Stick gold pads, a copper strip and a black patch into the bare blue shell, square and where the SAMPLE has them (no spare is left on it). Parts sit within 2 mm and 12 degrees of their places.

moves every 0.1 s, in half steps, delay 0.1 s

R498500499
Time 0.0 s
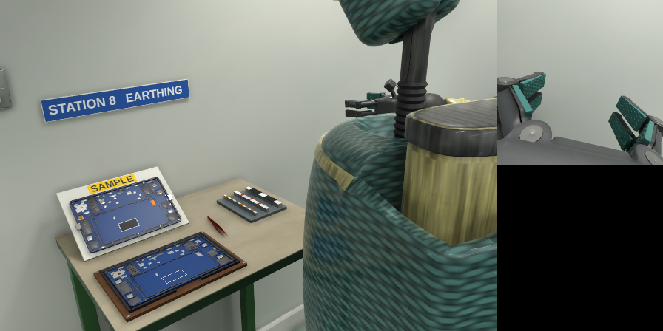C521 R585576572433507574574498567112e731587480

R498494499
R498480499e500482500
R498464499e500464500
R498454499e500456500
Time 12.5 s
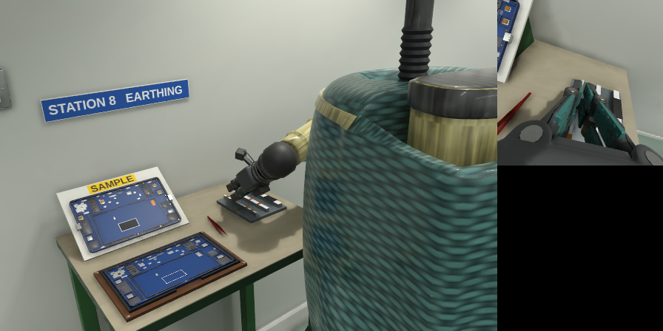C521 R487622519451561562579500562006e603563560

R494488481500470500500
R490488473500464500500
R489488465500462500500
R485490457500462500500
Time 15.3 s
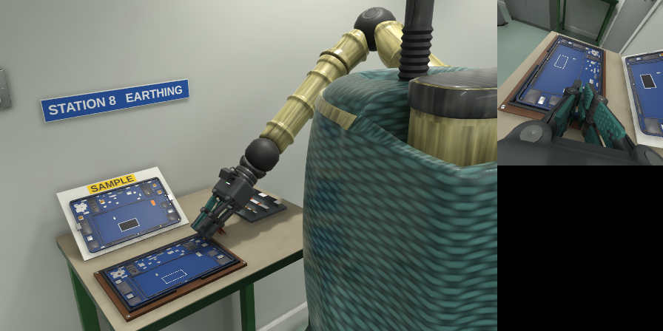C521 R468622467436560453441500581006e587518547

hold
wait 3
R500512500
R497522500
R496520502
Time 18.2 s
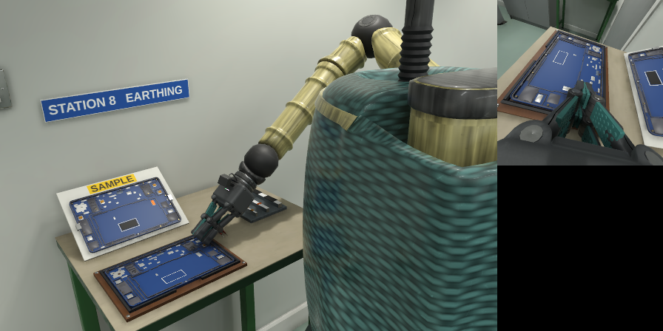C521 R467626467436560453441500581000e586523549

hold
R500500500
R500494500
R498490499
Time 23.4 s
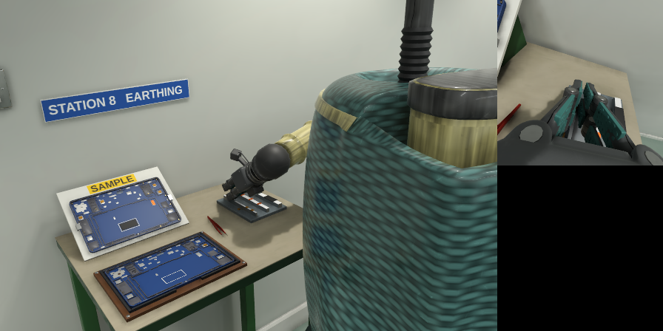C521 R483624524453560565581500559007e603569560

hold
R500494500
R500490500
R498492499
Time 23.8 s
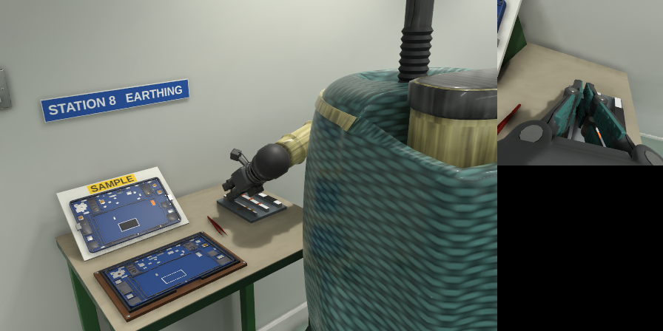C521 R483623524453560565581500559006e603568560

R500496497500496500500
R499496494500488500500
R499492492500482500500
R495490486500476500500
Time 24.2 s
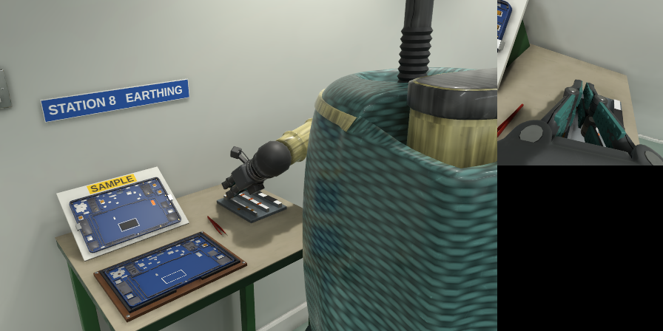C521 R483621523449560562577500564006e606566560

R490488480500470500500
R487488473500466500500
R487488466500464500500
R485490457500462500500
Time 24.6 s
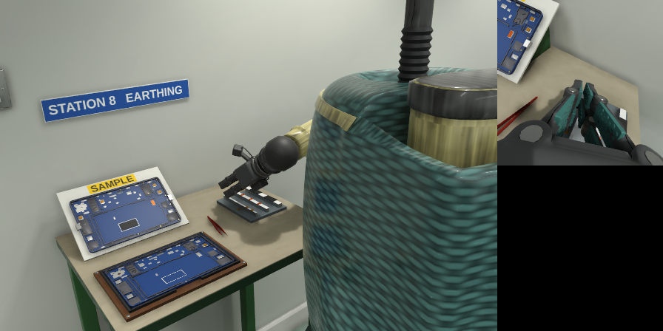C521 R481619519438560551563500577006e612564560

R481492451500460500500
R477494446499462502500
R477496444499462502500
R475500440500462500500
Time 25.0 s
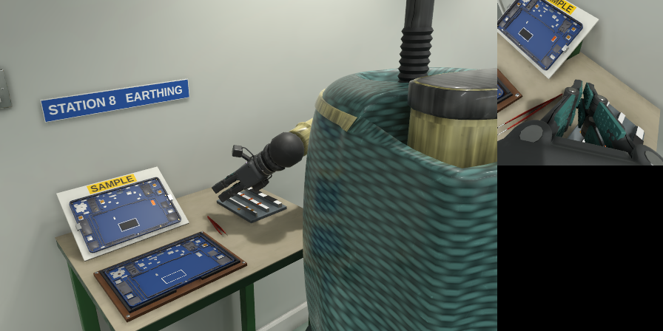C521 R477618509426559532539500592006e615560560

R475500440500462500500
R474502437498462499500
R476502438498462499500
R476504438500460500500
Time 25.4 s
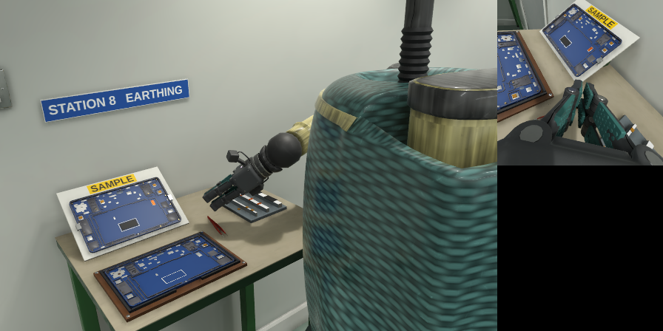C521 R472618496420560510512500599006e611556560

R476506441499460502500
R477508446499462502500
R479508450498462499500
R483510455498462499500
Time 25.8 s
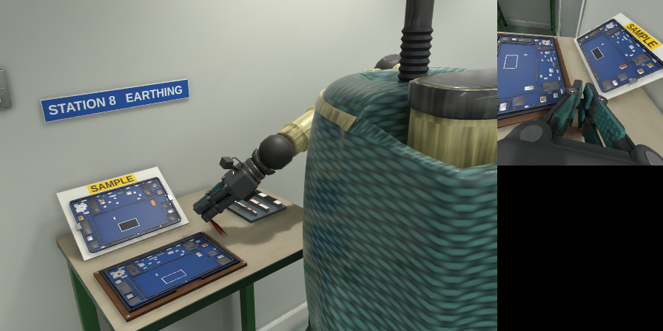C521 R467619483421559486483500599006e605550559

R484510461500462500500
R488512469500464500500
R492512477500468500500
R495508486498474499500
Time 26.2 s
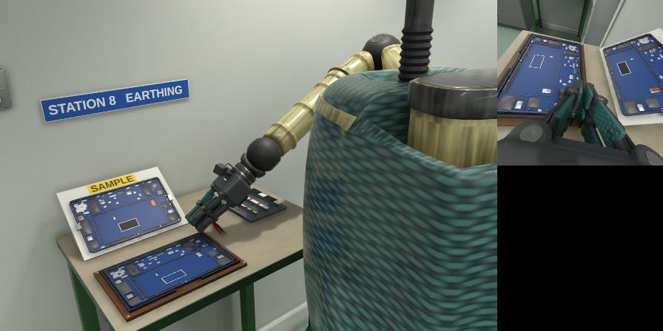C521 R463621474428559464456500590006e594533554

R496506492498480499500
R498504496501486498500
R500504497501492498500
R500500500
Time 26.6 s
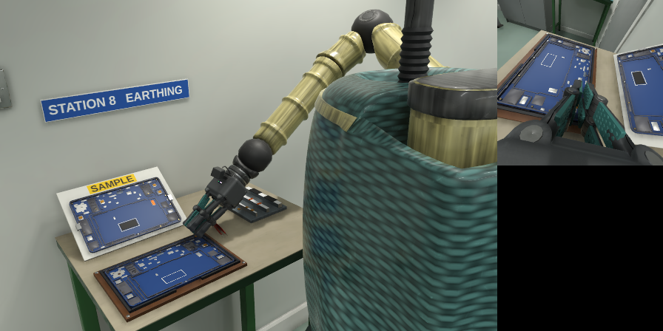C521 R462623472434559453442501582006e584518547

hold
hold
hold
hold
hold
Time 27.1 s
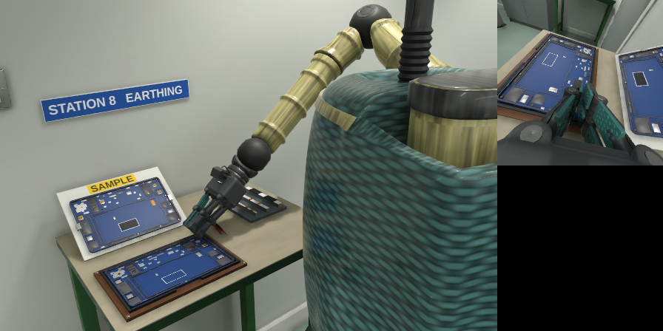C521 R462623472435559452441501581006e583516545

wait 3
R500510500
R501518498
R500516500
R500508500
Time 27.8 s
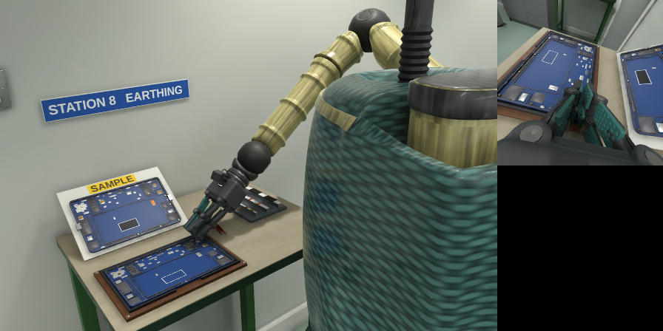C521 R462625472435559452441501581006e583518547

hold
R500500500500500500506
R500500500
hold
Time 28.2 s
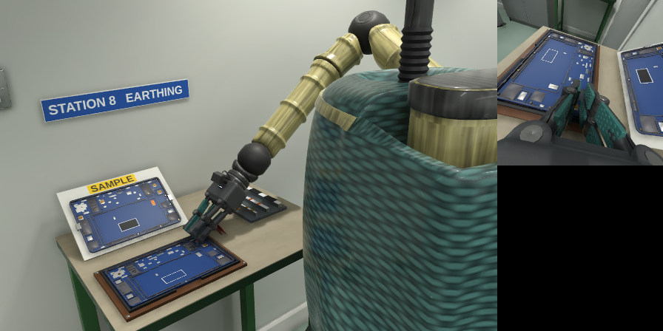C521 R462626472435559452441501581012e583520547

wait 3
R498496499
R498494499500500500488
R500496500
R500498500
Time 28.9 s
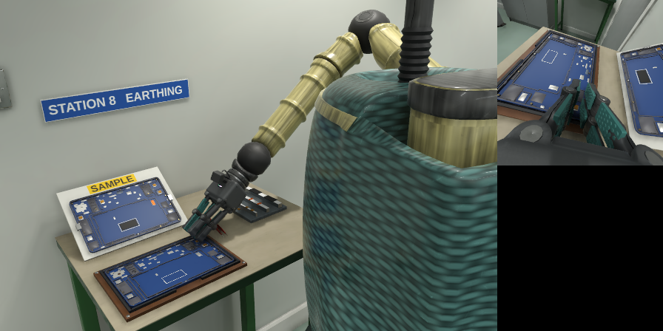C521 R462625472435559452441501581008e583519547

hold
hold
R500502500
R500504500
R500504500
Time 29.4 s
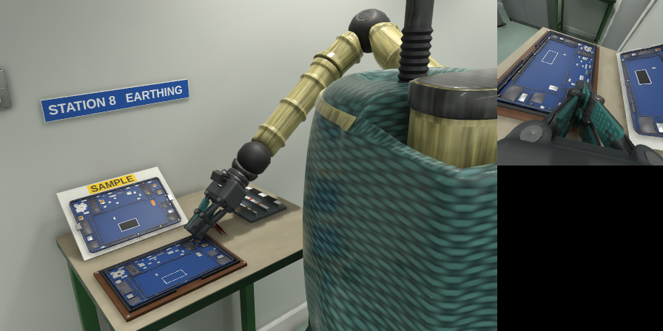C521 R462625472435559452441501581000e583519547

hold
R500502500
hold
hold
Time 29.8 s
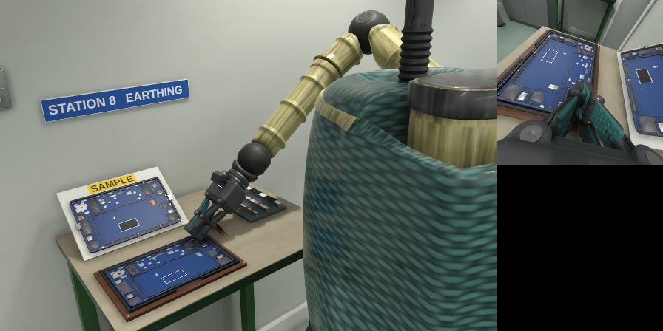C521 R462626472435559452441501581000e583520547

hold
R500498500
R500494500
R500490497
R501492498500502500500
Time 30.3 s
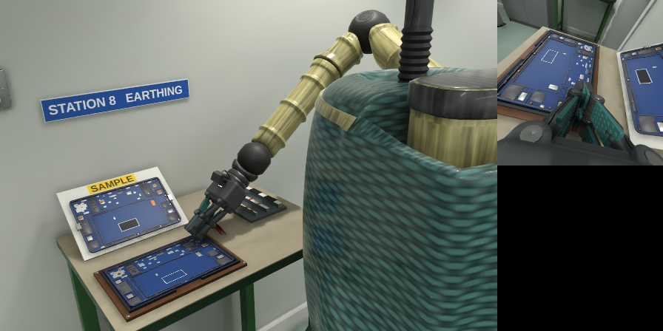C521 R462625472435559452441501581000e583519547

R502494501500506500524
R501494506500510500500
R501492508502516501500
R502488514502524501500
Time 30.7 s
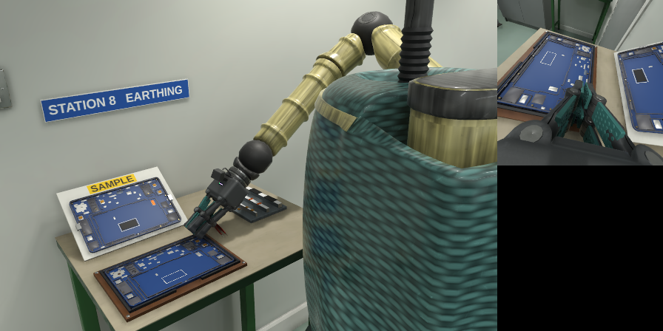C521 R463624472433559455445501583012e586521548

R506486522500530500500
R509486531500534500500
R510486537499538502500
R513488544499538502500
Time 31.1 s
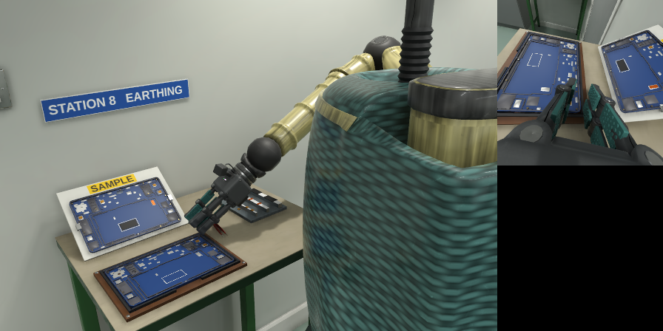C521 R464621477425560471464500593024e598540556

R515490551500538500500
R516490556500538500500
R518492560502538501500
R520496564502536501500
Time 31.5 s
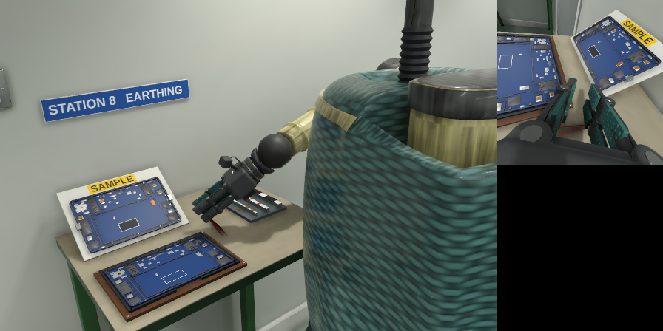C521 R468618490420560496496501600024e610557560

R519498566499536502500e532538504
R519498566500538500500
R519500566502538501500
R519500563502538501500
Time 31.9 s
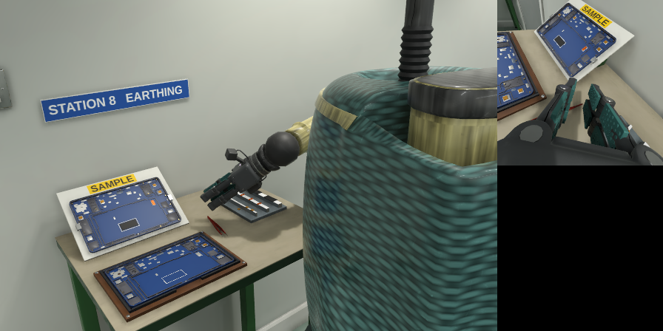C521 R472618503421559516520501598024e615562560

R517502562500538500500
R516504559500538500500
R516506553502538501500
R513506547503538500500
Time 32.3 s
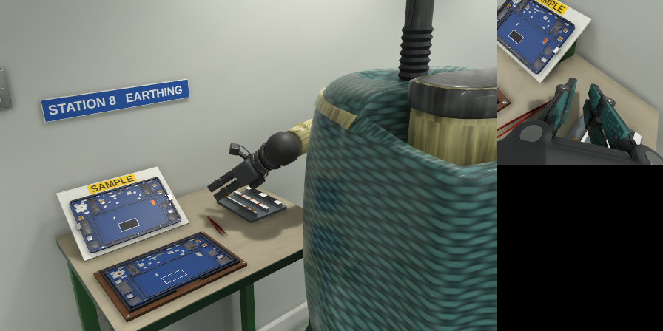C521 R476618517429559538547501588024e616566560

R509508539503536500500
R506508529500534500500
R506508522500534500500
R504508515501528498500
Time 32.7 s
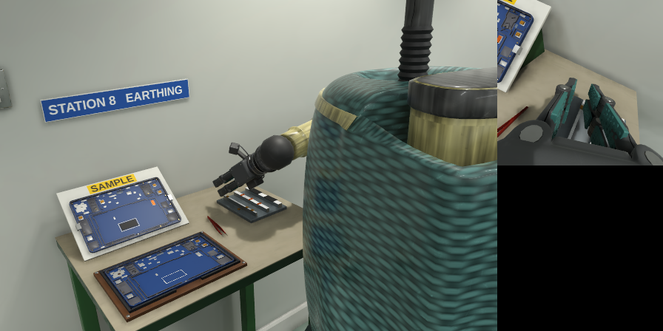C521 R480620527443558558572501570024e609570560

R500508507501520498500
R499506504500514500500
R499502502500508500500
hold
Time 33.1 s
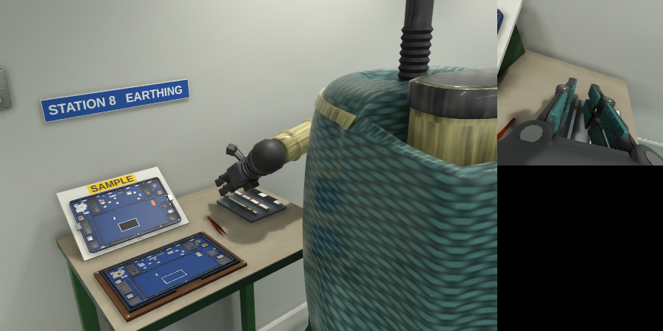C521 R480621528451558565580501560024e604571560

R500500500
hold
hold
hold
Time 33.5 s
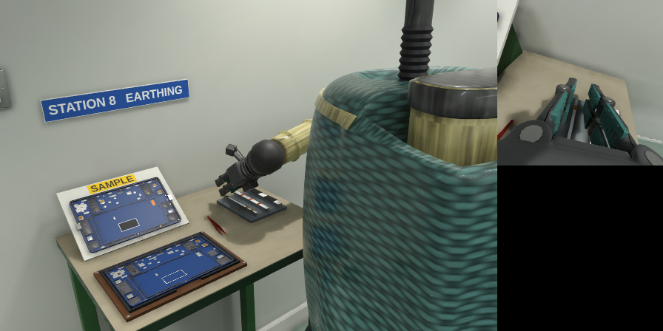C521 R480621529452558566581500559024e604571560

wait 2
R498506499500500500491
R498512499
R498512499
R500506500
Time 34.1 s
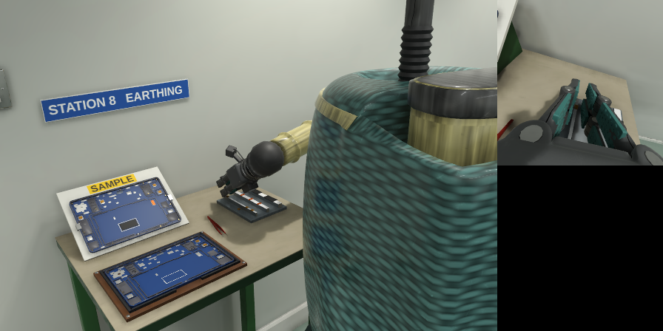C521 R480623528452558566581500559015e603572560

hold
hold
R498500499500500500492
hold
hold
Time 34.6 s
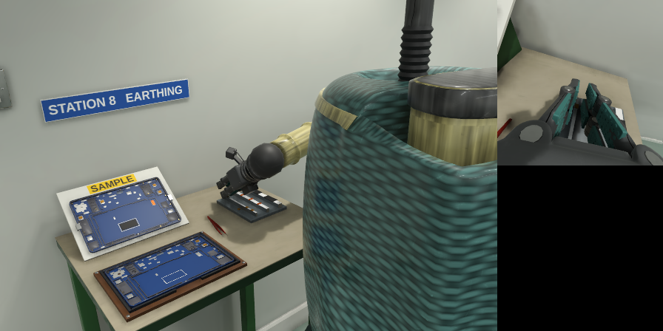C521 R480623529452558566581500559015e603572560

hold
hold
hold
hold
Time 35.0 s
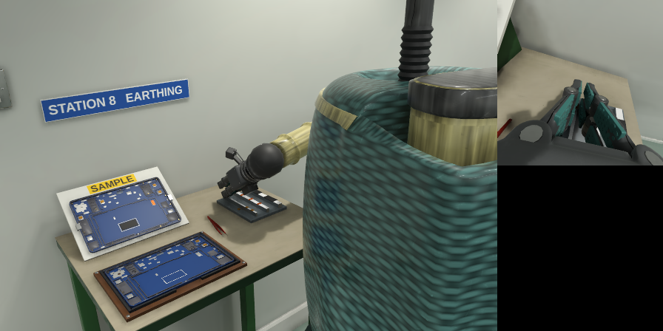C521 R480624529452558566581500559007e603572560

hold
R500494500500500500497
R500490500
R500492500500498500500
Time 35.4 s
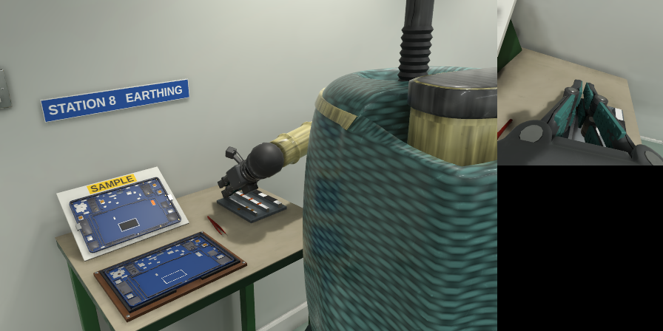C521 R480623529452558566581500559006e603572560

R500496497500494500500
R497496493500488500500
R494492488500484500500
R488490479500476500500
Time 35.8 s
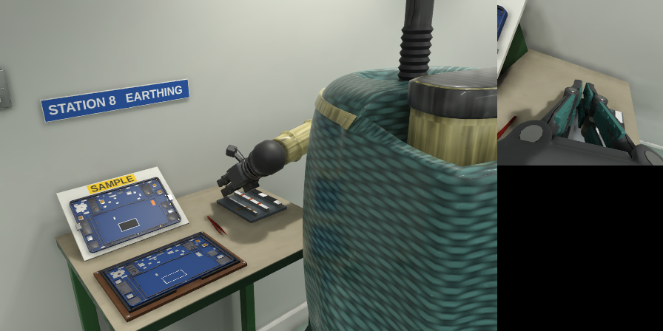C521 R479621528448558563577500564006e605571560

R481488469500468500500
R475488457500464500500
R469488448500464500500e504494501
R461492437500462500500
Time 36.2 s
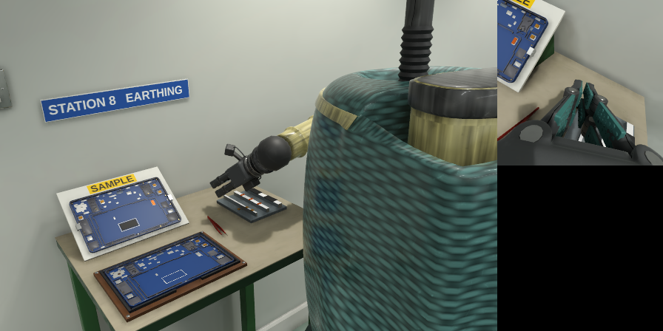C521 R475619520435558549560500580006e608567560

R456494428498462499500
R453494419498462499500
R449496411500462500500
R447498410500462500500
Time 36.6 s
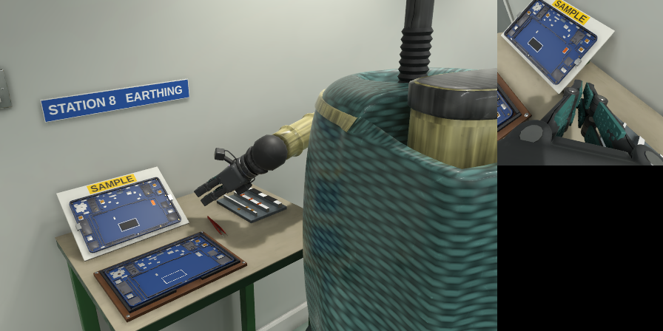C521 R465618503425559529535500594006e603565560

R445500408500462500500
R445502406499462502500
R445504406497462500500
R445504408498462499500
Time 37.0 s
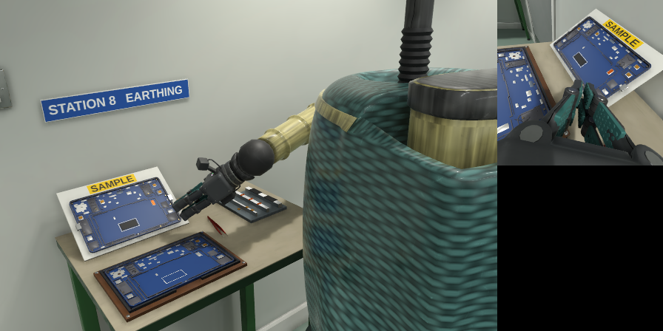C521 R453618483419559507508500600006e589563558

R449506411500462500500
R451508415499462502500
R455508423499462502500
R461510432500462500500
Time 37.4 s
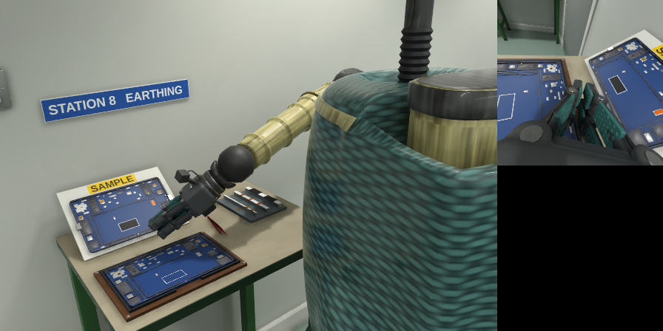C521 R442619464421559484480500598006e574559554

R466510441500462500500
R474512454499464502500
R480512466499466502500
R485508477500472500500
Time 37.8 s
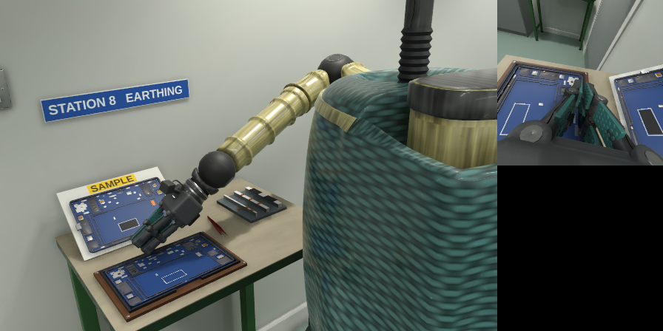C521 R434622452429558460451500587006e560543547

R489506485500480500500
R496504492500486500500
hold
R500502500
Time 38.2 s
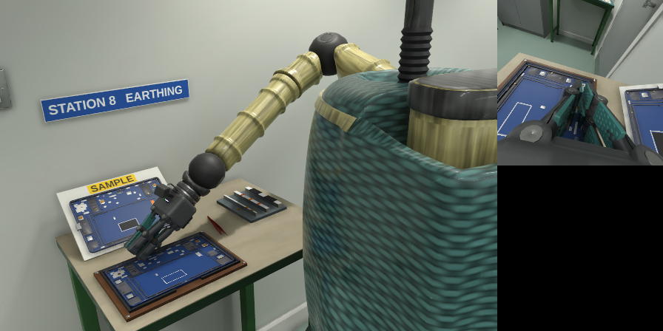C521 R433623450434558453442500582006e554531541

hold
R500500500
R500498500500498500500
hold
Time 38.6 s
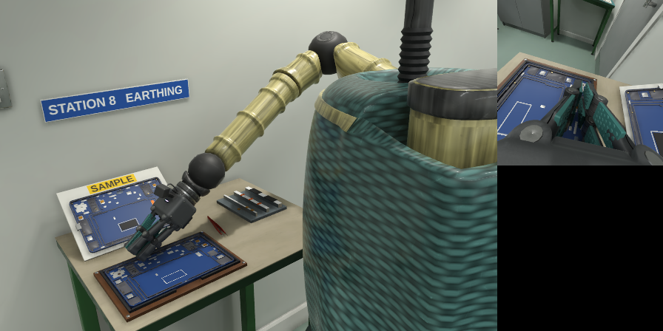C521 R433623450434558453442500581006e554531541

hold
hold
hold
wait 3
R500510500
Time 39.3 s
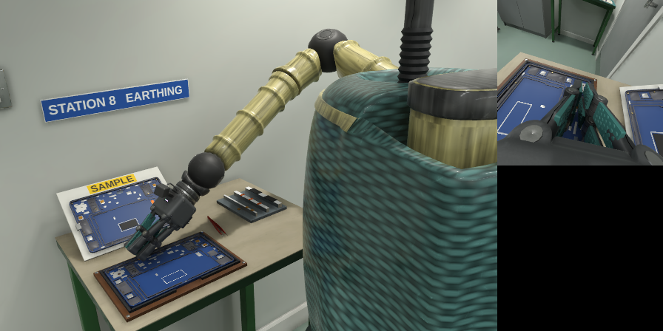C521 R433623450434558452441500581006e554530540

R501518498
R500516500
R500510500
hold
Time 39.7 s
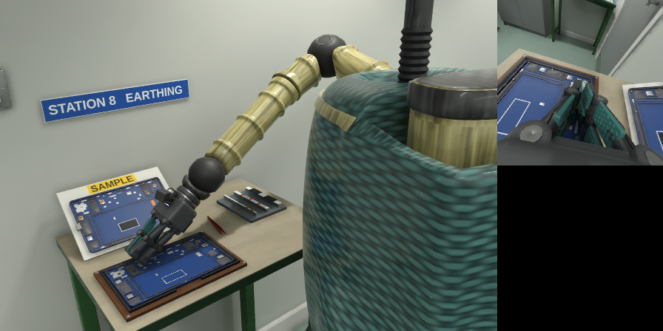C521 R433626450434558452441500581006e554534541

R500500500501500498505
R500500500
hold
hold
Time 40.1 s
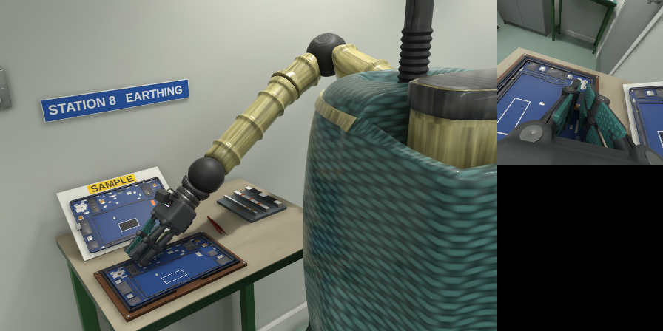C521 R433626449434559452441500581011e553533541

hold
hold
R500496500
R498494499500500500494
R500494497500500500489
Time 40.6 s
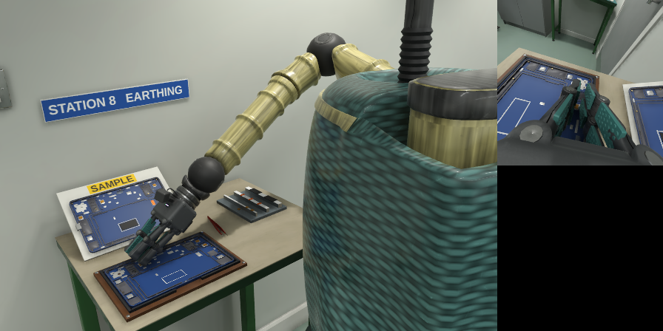C521 R433626450434558452441500581011e553533541

hold
hold
hold
R500502500
R500504500
